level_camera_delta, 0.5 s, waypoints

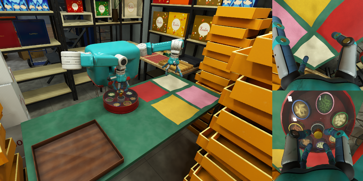R -88 532 877, -1 100 0, 15 0 99, 48, tips 0 -30 123, 31 0 124, 0 31 123, -31 0 123. L 294 464 1042, 0 100 1, -81 0 -59, 91, tips 0 54 124, 96 0 109, 0 -50 123, -96 0 109. Base. Camera 648, 2 52 85, 100 -4 0

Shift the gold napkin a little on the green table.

R506456484500514500501t500500500i500500500m500500500r500500500 L530532455500500500466t500486500i500500500m500522500r500500500 B500500500
